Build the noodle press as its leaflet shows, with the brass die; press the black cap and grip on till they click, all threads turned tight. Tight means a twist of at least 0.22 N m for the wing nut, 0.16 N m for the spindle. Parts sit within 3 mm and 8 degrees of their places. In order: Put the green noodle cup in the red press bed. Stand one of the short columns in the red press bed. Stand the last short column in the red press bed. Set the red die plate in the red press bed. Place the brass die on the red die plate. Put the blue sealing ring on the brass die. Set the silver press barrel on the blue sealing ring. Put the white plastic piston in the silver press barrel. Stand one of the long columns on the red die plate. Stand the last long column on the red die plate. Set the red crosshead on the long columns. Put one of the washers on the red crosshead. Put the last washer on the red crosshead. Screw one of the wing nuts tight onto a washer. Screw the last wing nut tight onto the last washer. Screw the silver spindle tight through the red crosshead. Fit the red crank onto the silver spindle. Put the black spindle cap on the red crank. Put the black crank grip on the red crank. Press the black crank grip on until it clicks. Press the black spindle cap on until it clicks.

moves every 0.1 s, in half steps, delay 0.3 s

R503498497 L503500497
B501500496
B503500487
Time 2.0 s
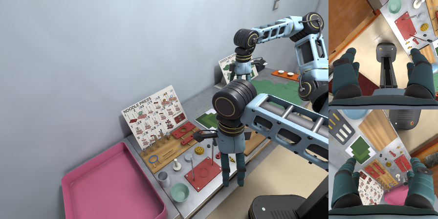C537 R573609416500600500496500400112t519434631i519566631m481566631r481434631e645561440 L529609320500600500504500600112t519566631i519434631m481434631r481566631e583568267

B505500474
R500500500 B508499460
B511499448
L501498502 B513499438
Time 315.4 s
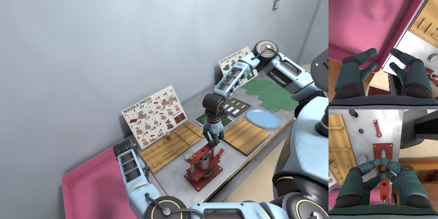C537 R534654377500600499555499417000t516488631i519501629m481513632r481499629e594575419 L445667342500600500549500587028t518522631i519478631m481477631r481523631e486600278

Rt499500500i500500499m500501500r500500499
Rt500498500i500502500m500502500r500498500
Rt500496500i500504500m500504500r500496500
Rt500496500i500504500m500503500r500496500
hold
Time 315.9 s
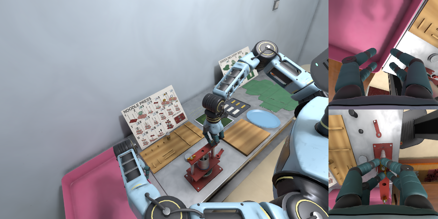C537 R534654377500600499554499416001t516486631i519503629m481516632r481497629e594575418 L445666342500600500549500587028t518522631i519478631m481477631r481523631e486600278

Rt500499500
Rt501502500i500507501m500499499r500492501
Rt502502500i500508501m500498499r500492501
Ri500508501r500492501
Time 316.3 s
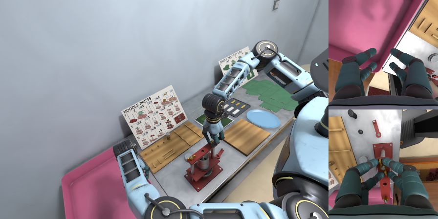C537 R533654377501600499552499415009t516482631i519506629m481518632r481494629e594575418 L444667342500600500549500587028t518522631i519478631m481477631r481523631e486600278

R503490501
R503474501t501501500
R504448500
R504424500m500498499
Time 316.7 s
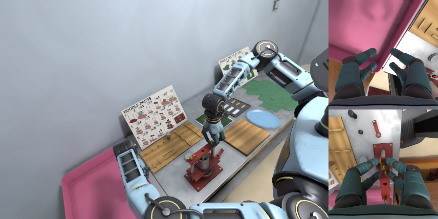C537 R533654377501600499552499415015t518483631i519514630m481517632r481486630e594575418 L444667342500600500549500587028t518522631i519478631m481477631r481523631e486600278

R504416500
R503426501m500499500
R502448499
R502472499
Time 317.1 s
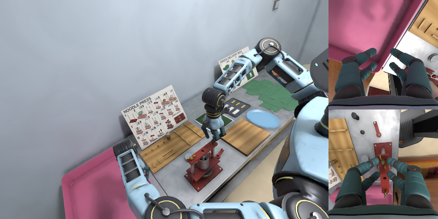C537 R533643377500600499552499415015t518484631i519515631m481516631r481485631e597572418 L444667342500600500549500587028t518522631i519478631m481477631r481523631e486600278

hold
hold
hold
B501500501
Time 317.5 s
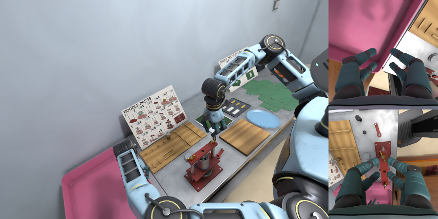C537 R533637377501600499552499415015t518484631i519515631m481516631r481485631e598570417 L444667342500600500549500587028t518522631i519478631m481477631r481523631e486600278

B506502510
B514504527
R498500501 B524508545
B531510558
B535512563
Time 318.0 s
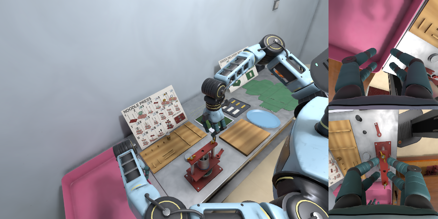C537 R532636377500600499554499416015t518484631i519515631m481516631r481485631e592570418 L443666340499600500548500588028t518522631i519478631m481477631r481523631e485600275

B533511562
B528509552
B519506537
B509503517
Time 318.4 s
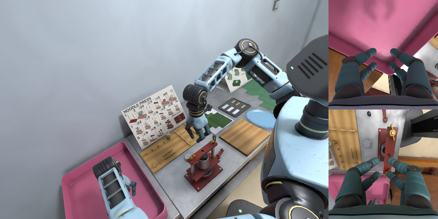C537 R509637369501600499567499426015t518484631i519515631m481516631r481485631e562570419 L428667317500600500533500594028t518522631i519478631m481477631r481523631e480600260

hold
hold
hold
hold
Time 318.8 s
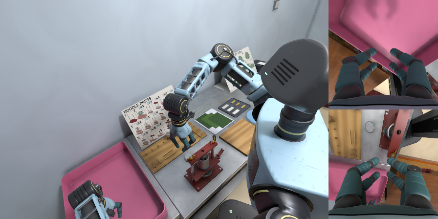C537 R498637362501600500573499432015t518484631i519515631m481516631r481485631e550570418 L422667304500600500524500597028t518522631i519478631m481477631r481523631e480600253

hold
hold
hold
hold
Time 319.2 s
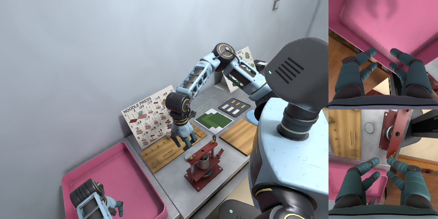C537 R499636362501600499573499432015t518484631i519515631m481516631r481485631e550570418 L422667304500600500524500597028t518522631i519478631m481477631r481523631e480600254

R504480503t500489500i500511501m500511500r500489501
R501466506500498500500t500487500i500514501m500513500r500486501
R494464519500494500500i500512500r500488500
R490482533500488500500
